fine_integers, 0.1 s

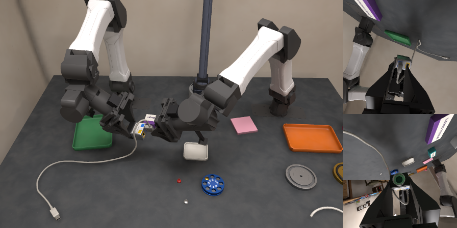R 329 -217 124, 3 77 -64, -96 21 21, 44. L 335 -134 134, -28 -89 -35, 95 -20 -23, 30. Camera 918 -33 725, -74 -7 -67, -9 100 0
32850,-21688,12410,-14461,19787,9013,4351,33485,-13358,13377,16022,15195,-13294,3036

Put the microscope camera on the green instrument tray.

32239,-23086,12320,-14335,19936,8858,3350,34310,-10588,14416,15631,15647,-12723,3034
